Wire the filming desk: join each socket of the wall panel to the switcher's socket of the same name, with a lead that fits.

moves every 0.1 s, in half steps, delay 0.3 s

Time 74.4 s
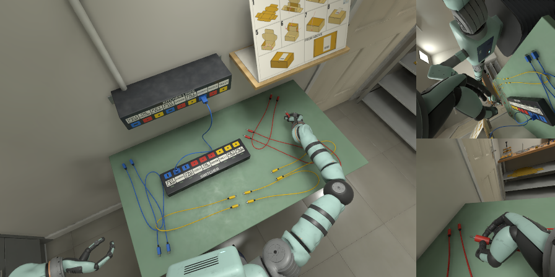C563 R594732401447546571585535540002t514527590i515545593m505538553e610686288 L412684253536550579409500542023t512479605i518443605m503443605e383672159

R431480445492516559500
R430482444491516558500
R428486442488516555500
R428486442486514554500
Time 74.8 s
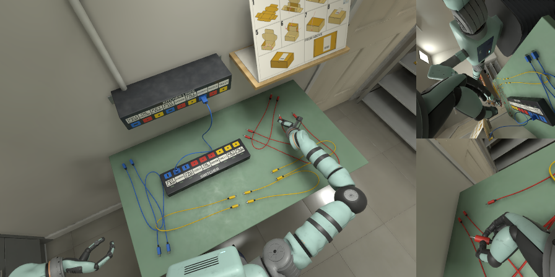C563 R580726390442521578563572528002t514527590i515545593m505538553e613680281 L412684253536550579409500542023t512479605i518443605m503443605e383672159

R427486444485514552500
R424488444480514551500 L501498498
R423488443479514550500 L513502506
R421490442479514550500 L526506516
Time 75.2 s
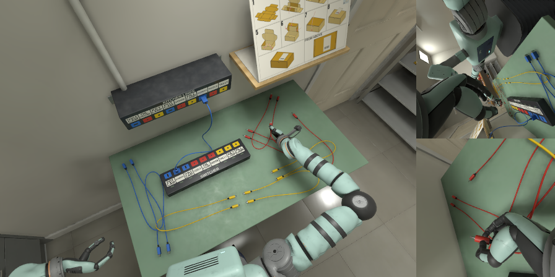C563 R565722378447505584531594513002t514527590i515545593m505538553e614676277 L412684253536550579409500542023t512479605i518443605m503443605e383672159

R420492443477514549500 L547514531
R420492443474514549500 L571522546
R417492443472514549500 L586526556
R416492445469514550500t504518490m500500499 L592528562
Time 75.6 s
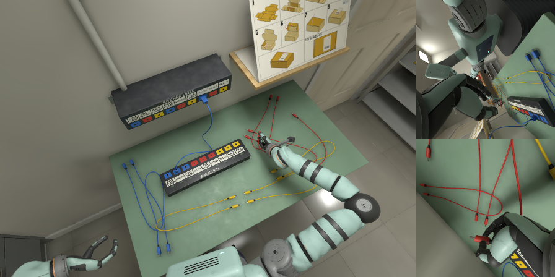C563 R548720366456501590493600496002t514527590i515545593m505538553e614675276 L416685256536550579409500542023t512479605i518443605m503443605e381673163

R416494445464514549500 L595530564
R414494446462516549500 L595530564
R412492449459516549500e476524545 L596530563e496518620
R412494452456514549500 L598528564
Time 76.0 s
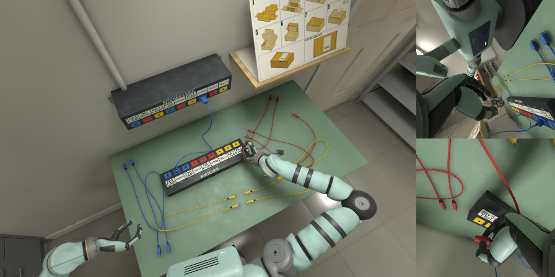C563 R530719354466507594457587477002t514527590i515545593m505538553e613678280 L435692270536551578409500542023t512479605i518443605m503443605e374680183

R414494456453512547500 L598528564
R419496463451512545500 L596528563
R422498471447512544500 L596530563
R426500482447510542500 L595530564
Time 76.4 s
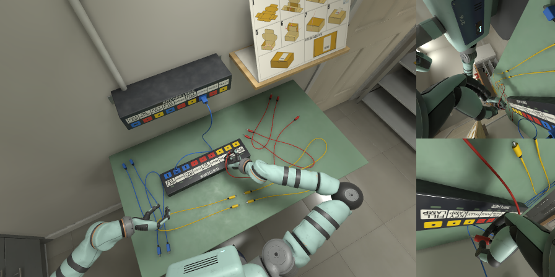C563 R511719343471527592426555461002t514527591i516545593m505538552e607683290 L456699285536551578409501542023t512479605i518443605m503443605e375682209

R435506503453508534500t503520488i505480484e456534544 L589528559
R446514520463506526500 L577524549503500500500
R457520532476504516500 L554518535
R469526537488502508500 L534510521
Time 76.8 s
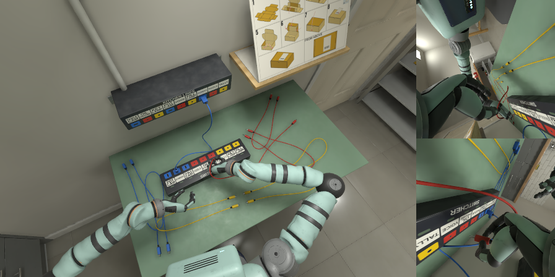C563 R494720338467552579411511455002t514527591i516545593m505538552e598690300 L477707300536551578409501542023t512479605i518443605m503443605e387680233

R480520527 L516502509
R490514515
R496506505
hold
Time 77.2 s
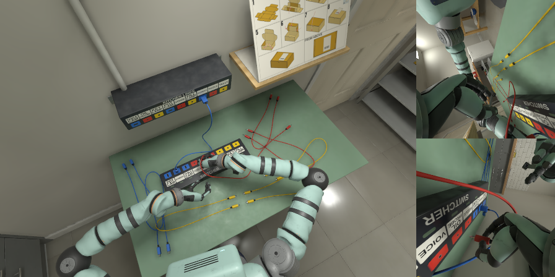C563 R485726345463561570410495457002t514527591i516545593m505538552e591696305 L488710308537550578409500542023t512479605i518443605m503443605e394680241

hold
hold
hold
L498498496
